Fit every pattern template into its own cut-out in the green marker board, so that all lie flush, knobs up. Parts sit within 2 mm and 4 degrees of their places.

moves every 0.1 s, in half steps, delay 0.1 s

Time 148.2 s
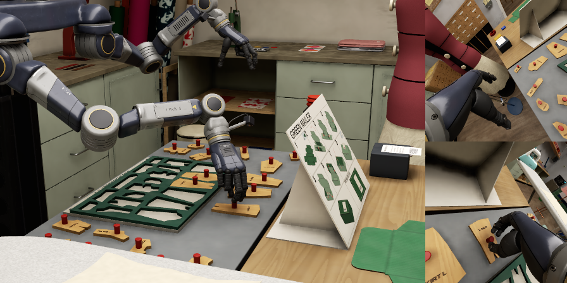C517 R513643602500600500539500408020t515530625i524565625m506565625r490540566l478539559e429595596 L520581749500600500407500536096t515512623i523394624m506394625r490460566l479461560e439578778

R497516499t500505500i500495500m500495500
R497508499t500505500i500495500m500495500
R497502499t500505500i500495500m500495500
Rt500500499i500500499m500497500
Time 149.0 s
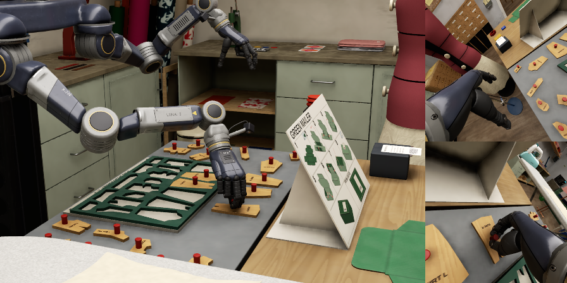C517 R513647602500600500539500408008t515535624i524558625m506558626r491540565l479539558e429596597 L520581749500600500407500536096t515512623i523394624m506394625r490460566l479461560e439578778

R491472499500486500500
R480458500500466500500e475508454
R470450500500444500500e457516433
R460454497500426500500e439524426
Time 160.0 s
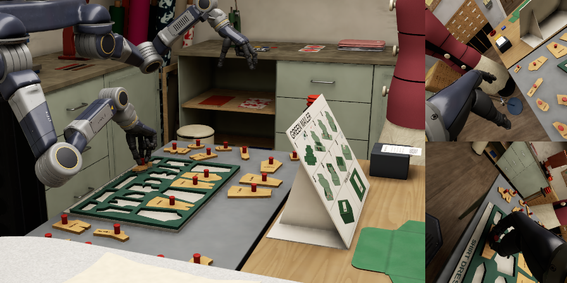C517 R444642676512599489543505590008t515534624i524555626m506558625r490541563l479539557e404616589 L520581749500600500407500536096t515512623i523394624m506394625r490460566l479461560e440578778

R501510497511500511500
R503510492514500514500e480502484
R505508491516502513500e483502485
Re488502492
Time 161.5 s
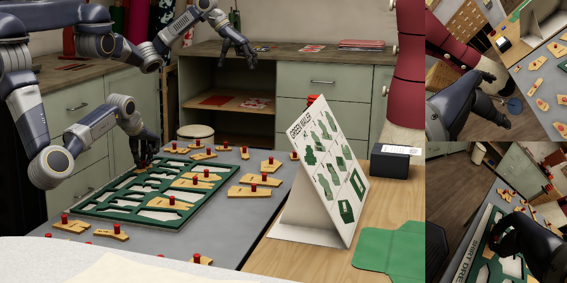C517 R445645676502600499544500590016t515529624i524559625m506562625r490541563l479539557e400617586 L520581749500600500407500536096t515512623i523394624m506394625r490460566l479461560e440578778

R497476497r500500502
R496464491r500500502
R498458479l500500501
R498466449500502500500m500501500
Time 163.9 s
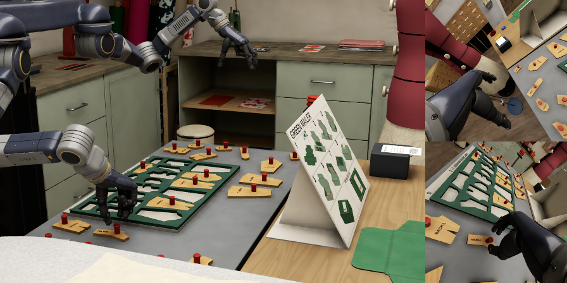C517 R442640565500600500560500580030t515524624i524569625m506570625r490541566l478539559e357603560 L520581749500600500407500536096t515512623i523394624m506394625r490460566l479461560e439578778

hold
R500504500t500505500i500495500m500496500
R500512500
R501520502t500505500i500495500m500496500
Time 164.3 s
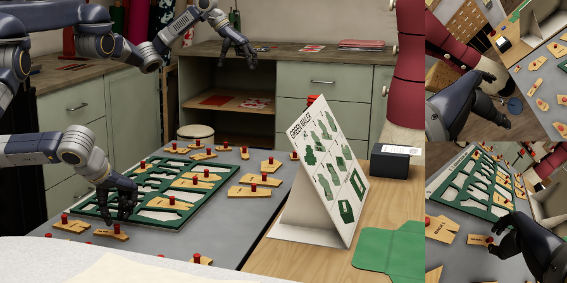C517 R442641565500600500560500580025t515527624i524566626m506568625r490541566l478539559e357603560 L520581749500600500407500536096t515512623i523394624m506394625r490460566l479461560e440578778

R498524501t500505500i500495500m500496500
R498522501t500504500i500495500m500496500
R498516501t500504500i500494500m500496500
R500508500t500505500i500494500m500496500
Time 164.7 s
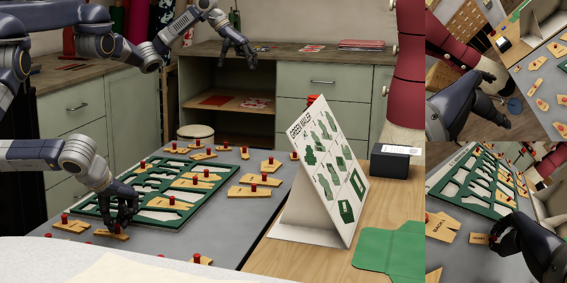C517 R442646565500600500560500580014t515532624i524560626m506562625r490541566l478539559e357605561 L520581749500600500407500536096t515512623i523394624m506394625r490460566l479461560e440578778

R499504498i500494500m500496500
Rt500501500i500497500m500495500
Rt500501499m500500501
Rt501505499i499497499m500500499r500500499l501500499
R498498501m500500499r500500498l501500498
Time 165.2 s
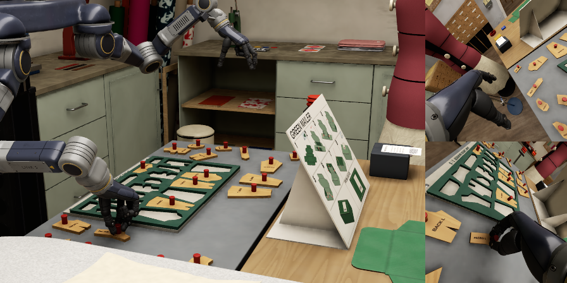C517 R443647565500600500560500580008t515534625i524556626m506558626r490541566l478539559e357606561 L520581749500600500407500536096t515512623i523394624m506394625r490460566l479461560e440578778

R499488509r500500497
R502474521502502499500t500503499
R510458550
R519448583500504500500e512498497
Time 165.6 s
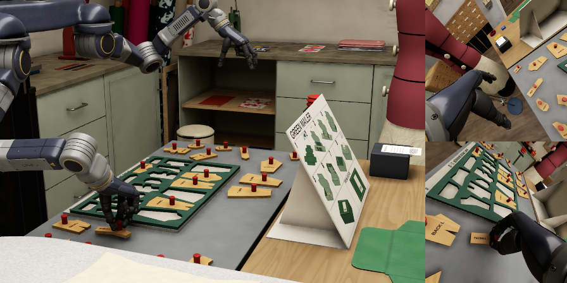C517 R443644567500600500560500580007t515535625i524556626m506559625r490541563l479539557e357606561 L520581749500600500407500536096t515512623i523394624m506394625r490460566l479461560e440578778

R526454608500506500500e521502498
R527468623500506500500e534510503
R528484629500504500500e545516509
R530494628499504498500e553516513
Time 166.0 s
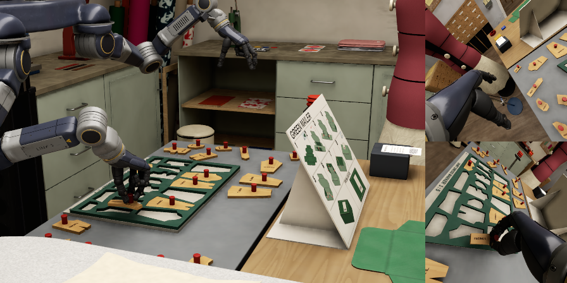C517 R449635589500600500563500578007t514535625i524555626m506559625r490541563l479539557e362607561 L520581749500600500407500536096t515512623i523394624m506394625r490460566l479461560e440578778

R530498628501506497500e561516516
R530498628502506499500e570514518
R530500628501506502500e585508521
R530500628499506503500e596502527
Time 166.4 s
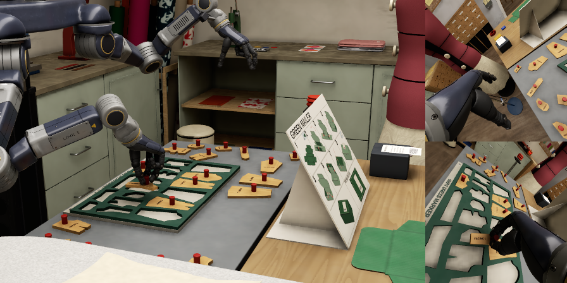C517 R455634617500600499566501575007t514535625i524555626m506559625r490541563l479539557e376610564 L520581749500600500407500536096t515512623i523394624m506394625r490460566l479461560e440578778

R530498628497506503500e609494537
R530498628496506506500e618484549
R530498628495506509500e621478562
R531502626494506507500e613474574
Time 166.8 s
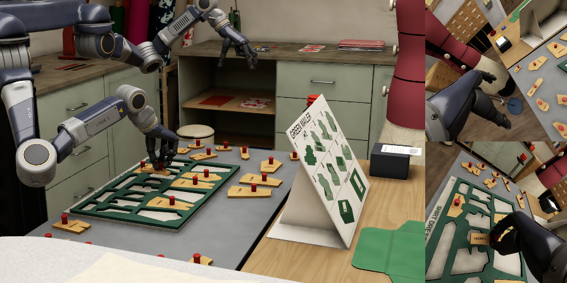C517 R462634646496600497569505573007t514535625i524555626m506559625r490541563l479539557e399608572 L520581749500600500407500536096t515512623i523394624m506394625r490460566l479461560e439578778

R528514614494506507500e593476578
R524524594494504507500e567480574
R516526558498504505500t502503499r500500499l500501499e537490552
R507524527499502503500
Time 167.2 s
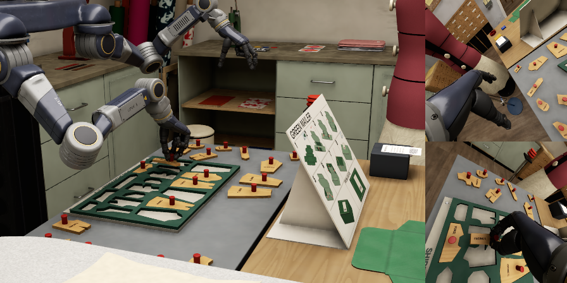C517 R468637671489599492570513570007t514535625i524555626m506559625r490541563l479539557e420603589 L520581749500600500407500536096t515512623i523394624m506394625r490460566l479461560e440578778

R503514507
hold
hold
hold
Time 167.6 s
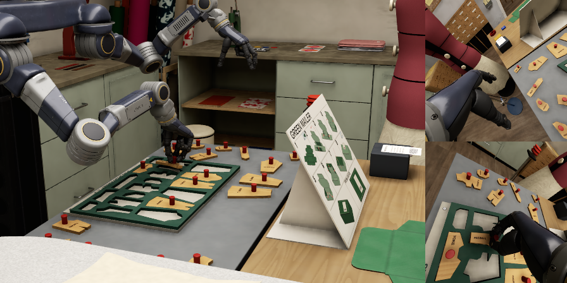C517 R469641675488599492571514569007t515535624i524556626m506559625r490541562l479540556e422603593 L520581749500600500407500536096t515512623i523394624m506394625r490460566l479461560e439578778

R498502496505502502500
R498506494509504505500
R498508494
R499508498503502501500
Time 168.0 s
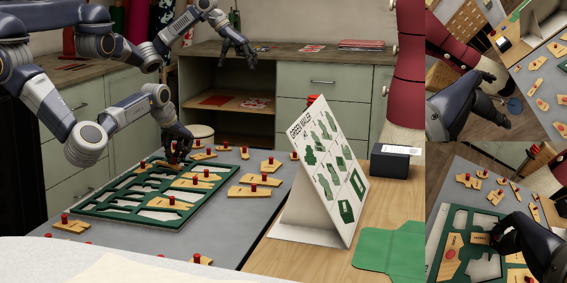C517 R469642674485599496572514569007t515535624i524556626m506559625r490541562l479540556e421604592 L520581749500600500407500536096t515512623i523394624m506394625r490460566l479461560e439578778

R501506502
R503502501502500499500
R501504497504500494500
R496508495508500488500
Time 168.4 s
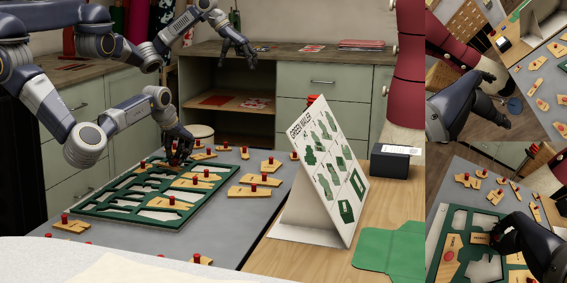C517 R470643675486599497572512568007t515535624i524555626m506559625r490541562l479540556e420605592 L520581749500600500407500536096t515512623i523394624m506394625r490460566l479461560e439578778

R491508495510500483500
R491506493510500483500
R493504494506500489500t500504499
hold
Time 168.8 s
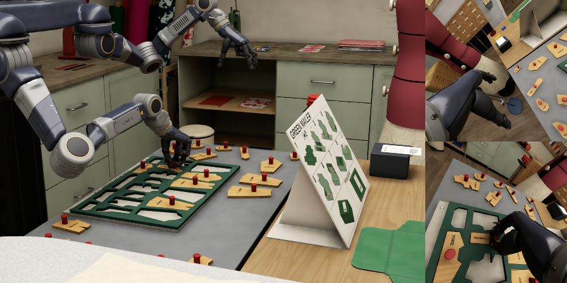C517 R469645674497600504573499569007t515535624i524555626m506559625r490541562l479540556e412610589 L520581749500600500407500536096t515512623i523394624m506394625r490460566l479461560e439578778

hold
Rt500502500i500498499
R497498499t500501500i500499500
Rt500499500i500501500m500501500
Rt500498500i500502500m500503500
Rt500497500i500504500m500504500
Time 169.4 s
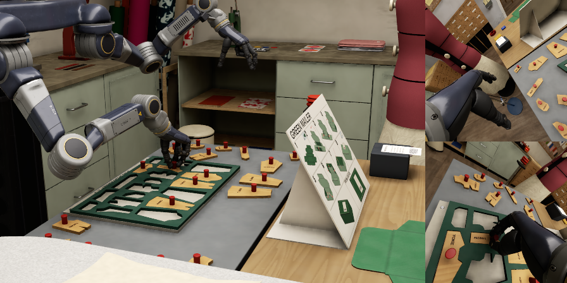C517 R469645674498600504573499569009t515534625i524556626m506560625r490541562l479540556e411611588 L520581749500600500407500536096t515512623i523394624m506394625r490460566l479461560e440578778

Rt500496500i500505500m500505500
R497492499t500491499i499513499m500509500r500500502l500500501
R497482499i499510499m500506500l500500502
R499472492t500495500r500500502l500499502
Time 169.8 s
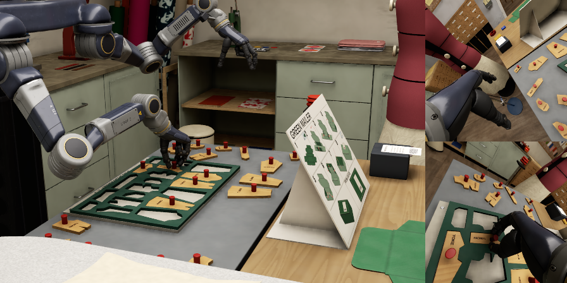C517 R469644674498600504573499569024t515527624i524566625m506568625r490541563l479540557e411611588 L520581749500600500407500536096t515512623i523394624m506394625r490460566l479461560e440578778

R498466479i500502500r500500502
R498466449500504500500l500500501e489490468
R499470418500506500500l501500501e472494453
R499480394500506500500e452502446
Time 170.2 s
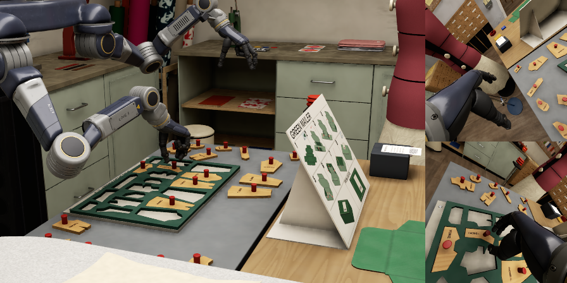C517 R469637666498600504574499567030t515524624i523570625m506569625r490541566l478539559e411609585 L520581749500600500407500536096t515512623i523394624m506394625r490460566l479461560e439578778

R500490379498508501500e439504447
R500496374498508501500e434504451
R500500374498508501500e434502456
R500500374498508501500e437498463
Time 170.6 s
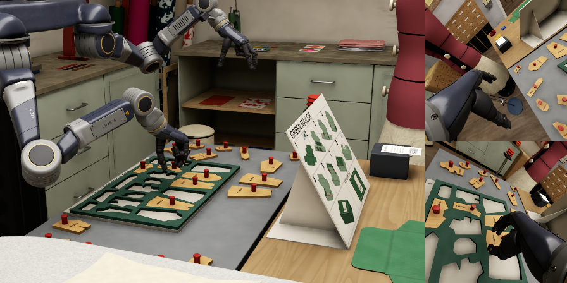C517 R470635640498600504578499563030t515524624i523570625m506569625r490541566l479539559e398610573 L520581749500600500407500536096t515512623i523394624m506394625r490460566l479461560e440578778

R500498374498510501500e443494467
R501500372497510499500e449492471
R501500372497508499500e454490473
R500498374498508501500e462488477
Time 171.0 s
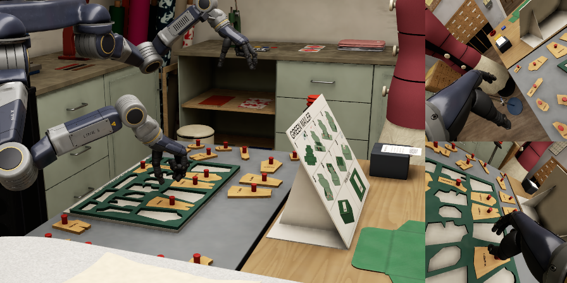C517 R470635612499600503582499557030t515524624i523570625m506569625r490541566l479539559e385609566 L520581749500600500407500536096t515512623i523394624m506394625r490460566l479461560e439578778

R500498374498508501500e469486478
R500500374497508499500e476482480
R502500374497510499500e481480480
R500500374497510499500e490478480
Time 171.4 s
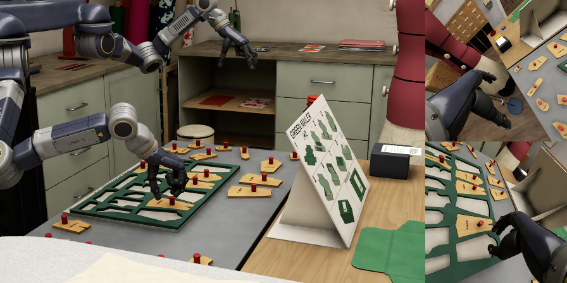C517 R471635585499600502585500552030t515524624i523570625m506569625r490541566l479539559e377606561 L520581749500600500407500536096t515512623i523394624m506394625r490460566l479461560e439578778

R500498374498508501500e496476480
R500498374500508500500e504472479
R502500374499510498500e510470478
R502502374497510499500e516470480
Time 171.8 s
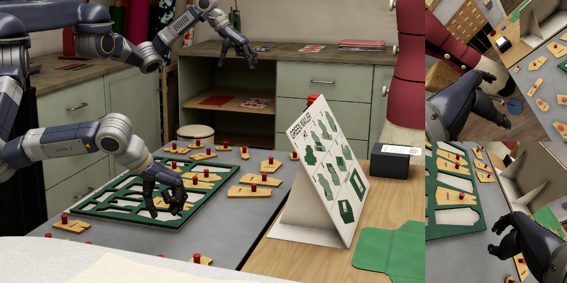C517 R471635557499600502589500546030t515524624i523570625m506569625r490541566l479539559e376601557 L520581749500600500407500536096t515512623i523394624m506394625r490460566l479461560e439578778

R501506378497508499500e525468481
R500514390497508499500e529470486
R498522408497506499500e530472490
R499520440500504500500e526480496
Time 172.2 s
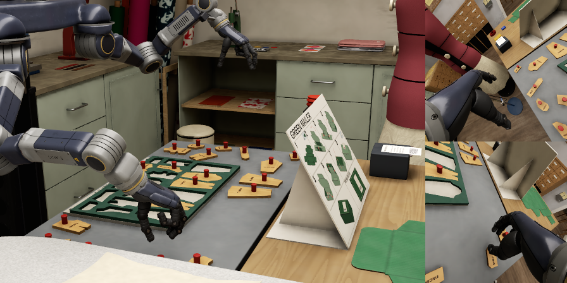C517 R472637531500600500591500541030t515524624i523570625m506569625r490541566l479539559e380594553 L520581749500600500407500536096t515512623i523394624m506394625r490460566l479461560e439578778

R498514470
R498506490498502501500
hold
hold
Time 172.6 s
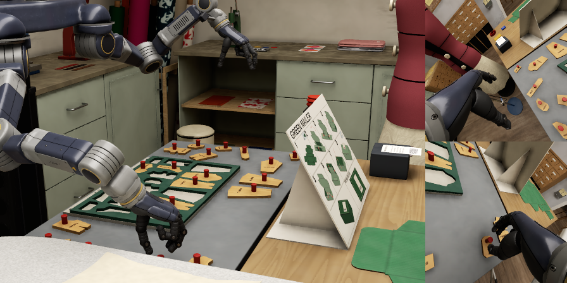C517 R472640525500600500592500539030t515524624i523570625m506569625r490541566l479539559e384591552 L520581749500600500407500536096t515512623i523394624m506394625r490460566l479461560e439578778

hold
R498506501t500504500i500496500m500496500
R499514503t500505500
R499520503t500505500i500496500m500495500
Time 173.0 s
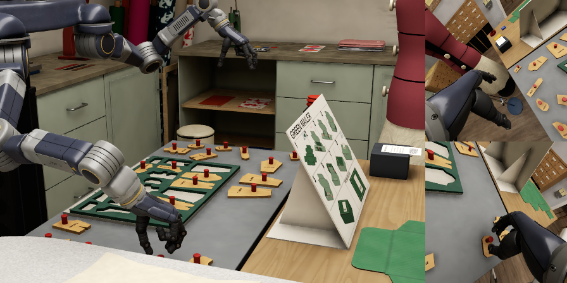C517 R472641525500600500592500539026t515526624i523568625m506567625r490541566l479539559e384592552 L520581749500600500407500536096t515512623i523394624m506394625r490460566l479461560e439578778

R498524501t500505500i500496500m500495500
R498522501t500504500i500496500m500495500
R498516501t500504500i500495500m500495500
R498508501t500504500i500495500m500495500
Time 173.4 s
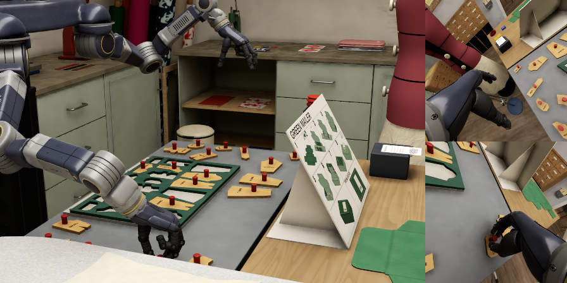C517 R472646525500600500592500539015t515532624i523562625m506561625r490541566l479539559e385593554 L520581749500600500407500536096t515512623i523394624m506394625r490460566l479461560e439578778

R498504501t500504500i500495500m500495500
Ri500495500m500495500
Rt500499500i500495500m500501500
Rt500503499i500499499m500499499
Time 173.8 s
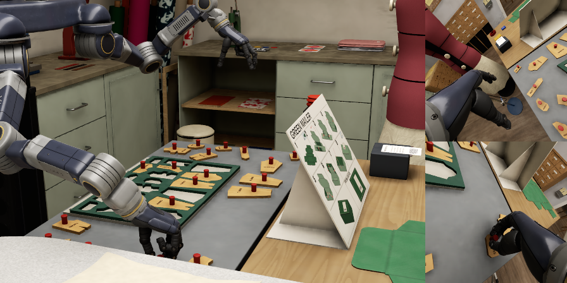C517 R472647525500600500592500539008t515534625i524557626m506557626r490541566l479539559e385594554 L520581749500600500407500536096t515512623i523394624m506394625r490460566l479461560e439578778

R498498501t500505499m500498499r500500499l500500499
R497490508r500500498l500500498
R497480523r500500497l500500498
R493466555499498498500l500500498
